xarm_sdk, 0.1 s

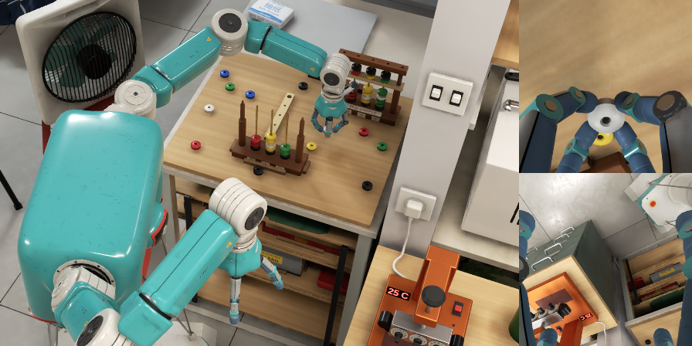R 349 -296 1197, 0 0 -100, 0 100 0, 126, tips 0 -73 123, 72 0 123, 0 72 123, -72 0 123. L 542 462 814, 0 0 -100, 100 -2 0, 22, tips 0 19 123, 17 0 123, 0 -17 123, -18 0 123. Base. Camera 402 -1031 2349, -2 65 -76, 100 6 3
right.set_servo_cartesian([349.3, -296.3, 1197.5, -180.0, 0.1, 180.0])
right.set_gripper_position(850)
right.move_thumb(0.0, -72.6, 123.2)
right.move_index(72.4, 0.0, 123.3)
right.move_middle(0.0, 72.4, 123.3)
right.move_ring(-72.4, 0.0, 123.3)
left.set_servo_cartesian([541.9, 461.6, 813.9, 179.9, -0.2, 88.8])
left.set_gripper_position(150)
left.move_thumb(0.0, 18.6, 122.8)
left.move_index(17.5, 0.0, 123.4)
left.move_middle(0.0, -17.0, 123.1)
left.move_ring(-17.6, 0.0, 123.5)
base.move(0.0, 0.0, 0.0)

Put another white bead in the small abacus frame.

right.set_servo_cartesian([349.2, -296.3, 1197.5, -180.0, 0.1, 180.0])
left.set_servo_cartesian([529.8, 451.7, 857.1, 180.1, -0.2, 91.9])
left.set_gripper_position(47)
left.move_thumb(0.0, 14.4, 121.1)
left.move_index(8.0, 0.0, 119.8)
left.move_middle(0.0, -9.0, 119.9)
left.move_ring(-8.2, 0.0, 119.9)
base.move(0.2, 0.0, 0.0)
